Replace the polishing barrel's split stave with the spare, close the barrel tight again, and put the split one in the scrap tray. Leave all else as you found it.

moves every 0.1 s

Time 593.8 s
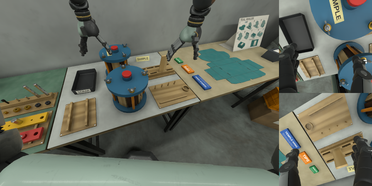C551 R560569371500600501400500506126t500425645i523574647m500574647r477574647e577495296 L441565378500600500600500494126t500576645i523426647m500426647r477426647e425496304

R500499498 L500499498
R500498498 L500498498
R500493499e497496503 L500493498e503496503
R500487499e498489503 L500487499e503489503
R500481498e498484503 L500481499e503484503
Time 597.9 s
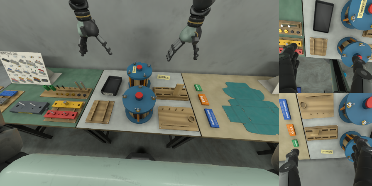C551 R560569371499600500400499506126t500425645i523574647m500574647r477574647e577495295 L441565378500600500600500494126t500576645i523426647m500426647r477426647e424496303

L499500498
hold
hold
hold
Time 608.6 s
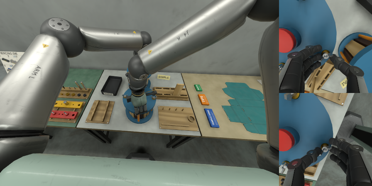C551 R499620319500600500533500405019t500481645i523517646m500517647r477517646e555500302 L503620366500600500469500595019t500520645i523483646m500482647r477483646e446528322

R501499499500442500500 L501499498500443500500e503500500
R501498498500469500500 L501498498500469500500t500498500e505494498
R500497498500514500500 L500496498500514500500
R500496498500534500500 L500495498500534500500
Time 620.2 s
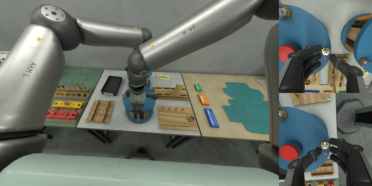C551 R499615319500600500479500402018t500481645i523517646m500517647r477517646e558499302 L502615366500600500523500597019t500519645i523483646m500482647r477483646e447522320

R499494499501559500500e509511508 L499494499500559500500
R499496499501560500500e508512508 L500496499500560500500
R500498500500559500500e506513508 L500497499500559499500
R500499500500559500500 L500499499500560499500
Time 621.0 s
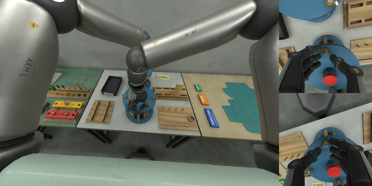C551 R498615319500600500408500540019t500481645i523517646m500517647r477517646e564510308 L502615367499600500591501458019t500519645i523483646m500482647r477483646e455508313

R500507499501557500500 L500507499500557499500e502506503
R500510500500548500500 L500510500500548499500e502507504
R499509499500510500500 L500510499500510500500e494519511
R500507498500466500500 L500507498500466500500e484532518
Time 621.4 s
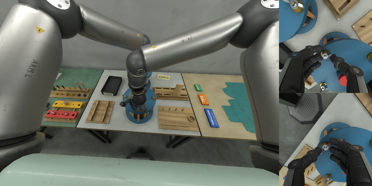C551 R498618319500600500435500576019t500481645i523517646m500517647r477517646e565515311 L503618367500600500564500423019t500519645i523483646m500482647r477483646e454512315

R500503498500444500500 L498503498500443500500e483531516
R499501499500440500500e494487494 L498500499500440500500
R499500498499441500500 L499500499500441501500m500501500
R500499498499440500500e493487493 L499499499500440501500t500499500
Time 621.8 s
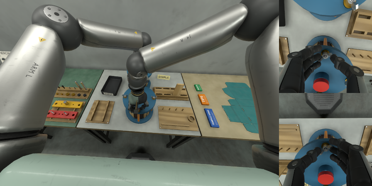C551 R498619319500600500401500489020t500480645i523517646m500517647r477517646e562510309 L502619367500600500600500509020t500520645i523483646m500482647r477483646e448522320

R501499498499442500500 L500499498500442501500e498512504
R500499498500443500500 L500499498500443500500
R500500498500443500500 L500499498500443500500t500498499m500501499
R501500498499444500500e492489493 L500500498500444500500e501508502
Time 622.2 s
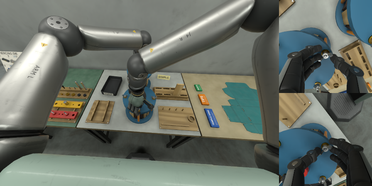C551 R498619319500600500443500418020t500480645i523517646m500518647r477517646e560505305 L502619366500600500558500581020t500520645i523483646m500482647r477483646e446527322

R501499499499463500500 L500500498500463501500
R501499499500485500500t500501499 L500498498500486501500t500498500
L500499498500497500500
hold
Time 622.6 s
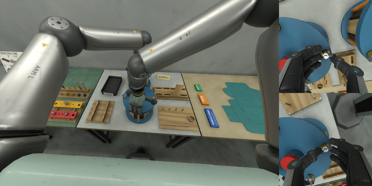C551 R498619319500600500464500407020t500481645i523517646m500518647r477517646e558503304 L502619366500600500538500593019t500520645i523483646m500483646r477483646e446527322

hold
R500499499500477500500t500501500 L501499498500477500500t500497499e504500500
R501499499500453500500 L501499498500453500500
R501499498500444500500m500500499 L500499498500443500500e503503501
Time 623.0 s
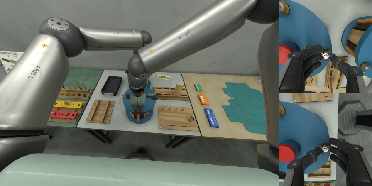C551 R499619319500600500496500400019t500481645i523517646m500518647r477517646e557501303 L503619366500600500506500600018t500519645i523483646m500483646r477483646e446528322

R501499498499443500500e490489491 L500499499500443500500e504499500
R501499499499443500500 L501499499500444501500m500500501e504499499
R501499499500444500500 L500499499500444501500
R500498499500477500500t500501500m500499500 L500498498500477500500
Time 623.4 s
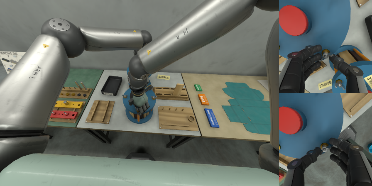C551 R499619319500600500575500434020t500480645i523517646m500518646r477517646e552496298 L503619367500600500426500568019t500519645i523483646m500482647r477483646e446528322

R500496498500524500500e505504503 L500496498500524500500t500499500
R500494498501552500500e510507507 L500493498500551500500
R500492498501560500500e512508508 L501491498500559500500t500501500
R499491499501560500500e512509508 L500491499500561499500
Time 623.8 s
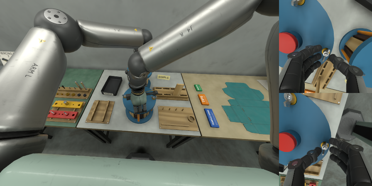C551 R499617319500600500522500402018t500481645i523517646m500517646r477517646e556498300 L503617366500600500479500598017t500518645i523483646m500483647r477483646e447523321

R499492499501559500500t500499500e511510507 L500492499500560499500
R499494499501560500500e510510508 L499493499500560499500
R500495499501559500500e509511508 L499495499500559500500
R500497500501560500500e508512509 L500496499501560500500
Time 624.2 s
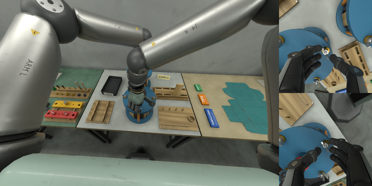C551 R498614319500600500431500428019t500481645i523517646m500517646r477517646e560501303 L502614367500600500571500571019t500519645i523483646m500483647r477483646e450515318

R500499499500559500500 L501498499501559500500
R499499499500561500500e506514509 L500499499500560500500
R499499499501560500500 L500500499500560500500
R500500500501559500500 L500500499500559499500
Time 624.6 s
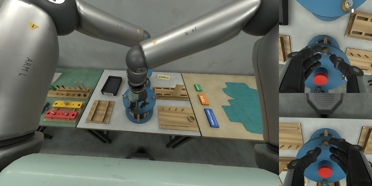C551 R498614319500600500400500508019t500480645i523517646m500517646r477517646e563507307 L502614367500600500600500490019t500519645i523483646m500483647r477483646e454509314

R500502499501558500500e505514507 L500501499500558499500e507496497
R500505499501557500500 L500504499500557500500e502505502
R500508499501556500500 L500508499500556500500e504506503
R500510499500531500500 L500510500500530500500e499512507
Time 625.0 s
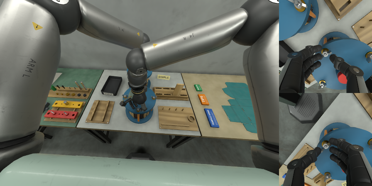C551 R498617319500600500437500578019t500480645i523517646m500517646r477517646e565514310 L502617367500600500561500421019t500519645i523483646m500483647r477483646e455509313

R500508499500484500500 L500508499500484500500e487526515
R500505499500452500500 L499505498500452500500e484530516
R499502498500442500500 L498502498500442500500
R499500498499440500500t500501500m500500501e494488494 L498500499500439500500
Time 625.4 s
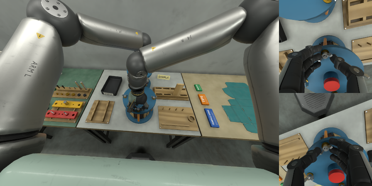C551 R498619319500600500403500523020t500480645i523517646m500517646r477517646e563512309 L503619367500600500597500476019t500520645i523483646m500483647r477482646e450518319

R500499499499440500500 L499500499500440501500m500500499
R500499498499440500500m500500501e493487493 L500499498500441501500t500499500
R500500498499443500500t500502500 L500499498500443500500e498510504
R501500498500443500500 L500499498500443500500
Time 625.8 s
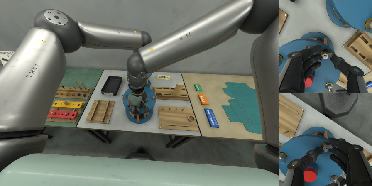C551 R498619319500600500420500440020t500480645i523517646m500518647r477517646e560506306 L502619366500600500581500559020t500520645i523483646m500482646r477482646e447524321

R501499498500442500500 L500499498500442501500
R501499498500442500500e491488492 L500500498500441501500e501511503
R501499499499443500500m500500499 L501499498500443500500t500498500e501504501
R501499499499442500500 L501499498500443500500e503500500
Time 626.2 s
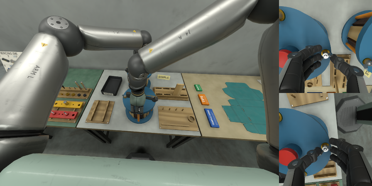C551 R499619319500600500493500400020t500481645i523517646m500518647r477517646e557501303 L503619366500600500508500600020t500520645i523483646m500482646r477482646e446527322

R501499499500443500500t500501499 L501499498500443500500e503501500
R501499499500443500500 L501499499500442501500e503502500
R501499498499444500500 L500499499500444501500t500498499
R501499499499454500500m500499499 L501499499500455500500
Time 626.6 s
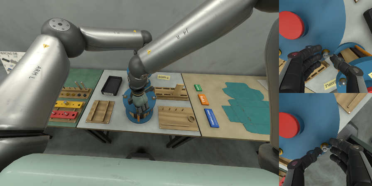C551 R499619319500600500569500428020t500480645i523517646m500518646r477517646e553496299 L503619367500600500432500573019t500520645i523483646m500482646r477482646e446528322

R500497499500496500500m500499500e499499498 L500497498500496500500
R500495498501537500500m500499500e507505504 L500495498500537500500t500498499m500501500
R500493498501557500500e512508508 L501492498500557500500
R500492499501560500500e512509508 L501491498500560500500t500501500
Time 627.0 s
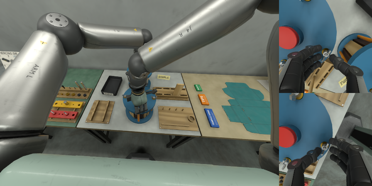C551 R499617319500600500536500407018t500481644i523517646m500517646r477517646e555497299 L503617366500600500466500594017t500518644i523483646m500483646r477482646e447525322

R500492499501560500500t500500501e511509508 L500492499500560499500
R500493499501559500500e511510508 L499493499500559499500
R499494499501559500500e509511508 L499494499500559500500m500499500
R499496499501559500500e508512508 L499495499500559500500
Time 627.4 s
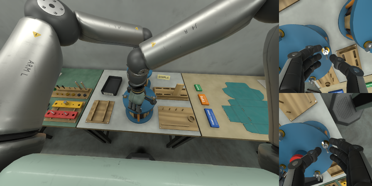C551 R499614319500600500441500419018t500481645i523517646m500517646r477517646e560500302 L503614366500600500561501579018t500519645i523483646m500483646r477482646e449517318

R500497499500559500500e507512508 L500497499500559499500
R500498499500560500500 L500498499500560499500
R499499499501560500500 L500499499501560500500
R499500500501560500500e505514508 L500499499501560500500
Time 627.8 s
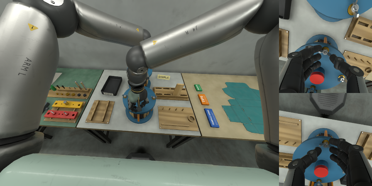C551 R498614319500600500400500495018t500481645i523517646m500517646r477517646e563506306 L502614367500600500600500503019t500519645i523483646m500482646r477482646e452511315

R500501500501559500500 L500501499500558500500
R500503499501558500500 L500502499500557499500e508496497
R500506499501557500500 L500506499500557499500e506501500
R500510499501551500500 L500509500500552500500e507504501
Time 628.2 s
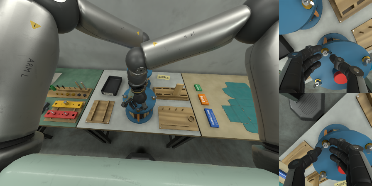C551 R498616319500600500431500572018t500481645i523517646m500517646r477517646e565512309 L502616367500600500568500427019t500519645i523483646m500482646r477482646e455508313

R500510499500513500500 L500510499500513500500e496517510
R500507499500469500500 L500507499500468500500e482531518
R499503498500446500500e494490495 L498504498500445500500e482531517
R499501499499440500500t500500499 L497501499500441500500
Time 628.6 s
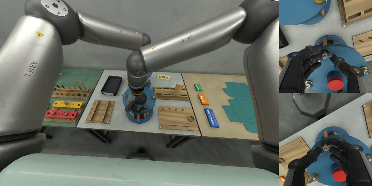C551 R498619319500600500407500535019t500481646i523517646m500517646r477517646e563512309 L503619367500600500593500463020t500520645i523483646m500482646r477482646e450517318

R500500499499440500500e494487494 L499499499500440501500
R500500498499443500500m500501500 L500500498500443501500
R501499498500462500500 L500499498500462500500t500497499i500501500m500501500r500501500
R500499499500486500500 L499499499500486500500t500493498i500503499m500503499r500503499
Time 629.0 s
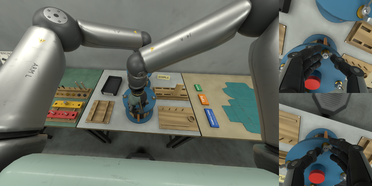C551 R498619319500600500405500470020t500480645i523517646m500518646r477517646e561508307 L502619367501600500596500528020t500520645i523483646m500482646r477483646e447523320

R500499499500497500500m500500501 Lt500492497i500504499m500504499r500504499
L500499498t500496499i500501500m500502500r500501500
R500499498500497500500 L500499498500497500500
R500499498500478500500t500501500m500499500 L500499499500478500500
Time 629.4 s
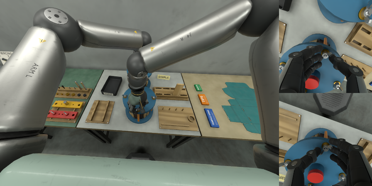C551 R498619319500600500407500464020t500480645i523517646m500518647r477517646e561508307 L502619367500600500594500535016t500517644i523485646m500483646r477485646e447523321

R500500498500456500500e493490494 L500499499500455500500t500499500
R500500498499445500500 L500499498500445500500i500501500r500501500
R501499499499443500500e492488492 L499499498500444501500e501508502
R501499499500443500500m500498499 L500500498500443501500t500500501e503501500
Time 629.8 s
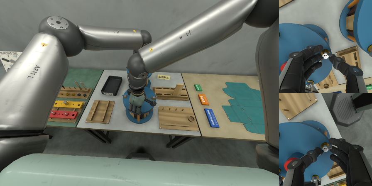C551 R499619319500600500462500408020t500481645i523517646m500518647r477517646e558503304 L503619366500600500540500592016t500517644i523485646m500484646r477485646e446527322

R501499498500444500500 L501499498501443501500i500499500r500499500e503501500
R501499499500444500500 L500499498500444500500r500499500e503500500
R501499499499443500500 L500500498500443500500
R501499499499444500500 L501499499500444500500t500499499m500499500e503503501
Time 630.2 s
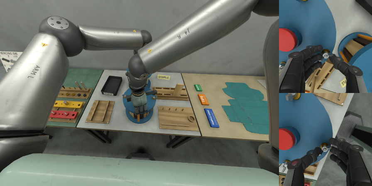C551 R499619319500600500542500409019t500480645i523517646m500517647r477517646e555498300 L503619366500600500459500591017t500518645i523484646m500484646r477484646e446527322

R501499499499443500500 L501500499500443500500
R500498499500468500500 L500498499500468500500t500500499
R500496499501514500500e502501500 L500496498500514500500m500501500
R500494498501547500500e509506505 L500493498500548500500
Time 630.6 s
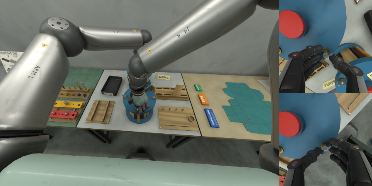C551 R499618319500600500565500424019t500481645i523517646m500517646r477517646e553495298 L503618366500600500436500577018t500518645i523484646m500483647r477484646e446528322

R500492498501559500500e512508508 L500491498500559500500t500501500i500498500m500500501r500498500
R500492499501560500500m500501500e512509508 L500491499500559500500m500499500
R500493499501559500500e511509508 L500493499500559500500
R499494499500559500500e510510508 L500494499500559499500
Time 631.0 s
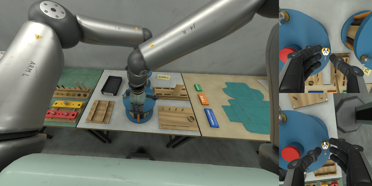C551 R499615319500600500482500402019t500481645i523517646m500517646r477517646e558498301 L503615366500600500519500598018t500519644i523483646m500483647r477483646e448520319

R499494500501559500500e509511508 L499494499500559499500
R499496499501559500500e508512508 L499496499500559500500
R500498499501559500500e507513509 L500497499501559500500
R500499499501559500500 L501499499500559499500
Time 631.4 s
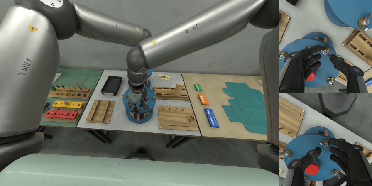C551 R499614319500600500408500461019t500481645i523517646m500518646r477517646e562503304 L502614367500600500593500537019t500519644i523482646m500482647r477483646e451512316

R500500499500558500500e507514509 L500499499500558500500
R500500500500559500500 L500500499500558500500
R500501500501557500500e505513507 L500501499500557499500
R500504499501557500500 L500504499500558499500e503503501
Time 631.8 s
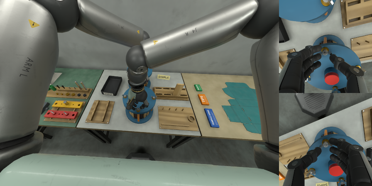C551 R498614319500600500411500546019t500481645i523517646m500518646r477517646e564509308 L502614367500600500588500453019t500519644i523482646m500482647r477483646e455507312

R500508498501556500500 L500507499500556500500e501507504
R500510499501539500500 L499510499500539500500e501510506
R500509499500500500500 L500509500501499500500e491521512
R499506498500465500500 L500506499500464500500e484529516
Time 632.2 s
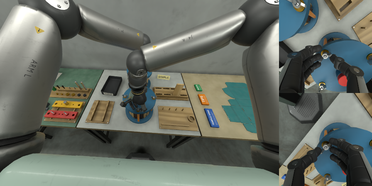C551 R498618319500600500427500568019t500481645i523517646m500518646r477517646e564514310 L503618367500600500572500431019t500519645i523482646m500482647r477483646e453512315

R499502498500451500500 L498502498500451500500
R500500499500449500500 L498500499500448500500
R500500499499448500500e494489494 L499500499500448501500
R500500499499448500500 L500500498500448501500t500499500
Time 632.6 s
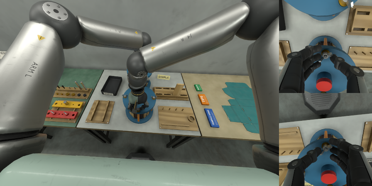C551 R498619319500600500400500509019t500481645i523517646m500518646r477517646e562510308 L502619367500600500599500490020t500520645i523482646m500482647r477483646e449520319

R500499499500448500500 L500499498500448500500
R500499498500448500500e493489494 L500499498500448500500e498510504
R500499498499449500500 L500499498500449500500
R501499498499450500500 L501498498501449501500
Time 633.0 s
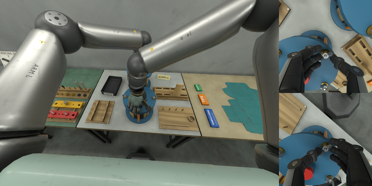C551 R498619319500600500422500438019t500481645i523517646m500518646r477517646e560505305 L503619366500600500579500561019t500519645i523482646m500482647r477483646e446524321

R501499499500448500500e492489493 L500499498500448501500e502508502
R501498499500463500500 L501499499500463500500e504497499
R500496498500497500500 L500496499500497500500
R500493498500522500500 L500492498500522500500
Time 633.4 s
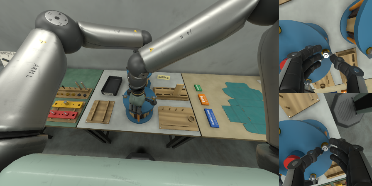C551 R499618319500600500453500412019t500481645i523517646m500518646r477517646e558502303 L502618366500600500548500588019t500519645i523482646m500482647r477483646e447524321

R500488499500526500500 L500487498500526500500
R500484500501518500500 L500483499500519500500
R500482499501509500500 L500483499
R504485500500501500500 L496485497500500500500
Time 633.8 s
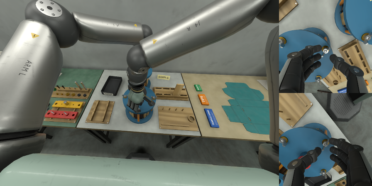C551 R499611319500600501434500425019t500481645i523517646m500518646r477517646e561500302 L502612366500600500566500575019t500519645i523482646m500482647r477483646e447519319

R515492503500492500500e512493494 L484492493500492500500
R528499508500484500500e519494493 L470498488500484500500
R540501515499478500500e527495493 L458501480500477500500e452499497
R543501523499473500500 L455501471500473500500e446499493
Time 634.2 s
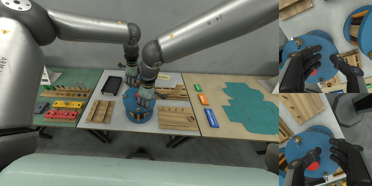C551 R512611324500600500456500410019t500481645i523517646m500518646r477517646e569497299 L488611360500600500544500590019t500519645i523482646m500482647r477483646e433517318

R538500532500471500500 L462500460500471500500e450497489
R530500536500473500500e513507503 L473500455500473500500e461493487
R520498531500480500500e510512508 L483499462500479500500e475494490
R512499521500487499500e506512508 L491499474499486500500
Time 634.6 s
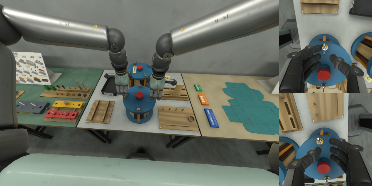C551 R523611337499600499487499401019t500481645i523517646m500518646r477517646e577499299 L478611345500600501512499599019t500519645i523482646m500482647r477483646e415515313

R505500510501494499500 L497499488
hold
R500499498
hold
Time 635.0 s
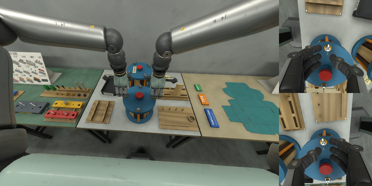C551 R524611340500600500492500400019t500481645i523517646m500518646r477517646e577500300 L477611342500600500507500600019t500519645i523482646m500482647r477483646e413515312

hold
R500501500500523500500 L500501499500523501500
R500502501500546500500 L500502500500546500500
R501502501501555500500e507514508 L500502501500555500500e506492498
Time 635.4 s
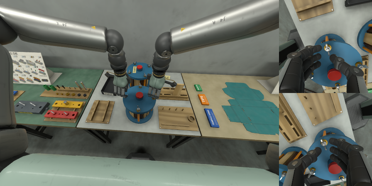C551 R524612340500600500451500413019t500481645i523517646m500518646r477517646e579503302 L477612343500600500548500588019t500519645i523482646m500482647r477483646e414514312

R500502500501555500500 L500502501500555500500
R500502500501557500500 L500501500500556500500
R500502500501556500500e505514507 L500502500500555499500e506492498
R500502500501555500500 L499502501500555499500
